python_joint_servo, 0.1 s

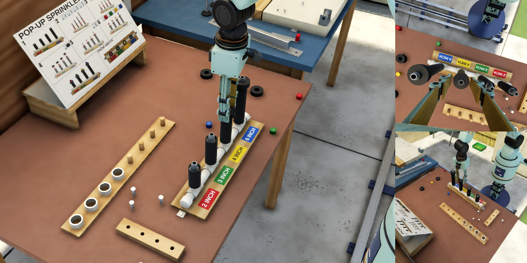R joints 13 33 119 0 29 159, 668 -148 195, 0 0 -100, -15 99 0, 60. Torso joints 165. Camera 252 834 1109, 34 -64 -69, -88 -47 0
arm.servo_j([0.227, 0.571, 2.070, -0.002, 0.499, 2.768])
arm.gripper.move(0.060)
torso.move(0.165)

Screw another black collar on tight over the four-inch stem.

arm.servo_j([0.227, 0.571, 2.070, -0.001, 0.499, 2.427])
